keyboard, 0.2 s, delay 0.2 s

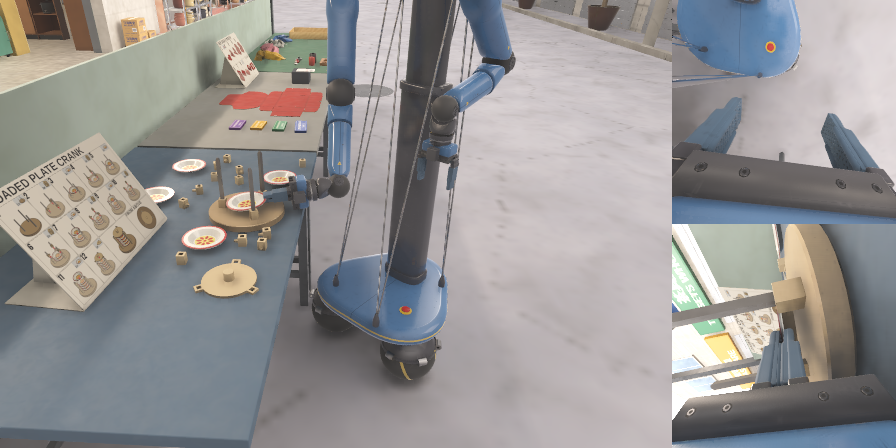R -204 630 1251, -98 9 -19, 9 100 2, 3. L 315 583 1287, 0 100 0, 73 0 -68, 94. Base. Camera 681, 1 50 87, 100 -1 0

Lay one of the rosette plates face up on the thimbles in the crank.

R> z23
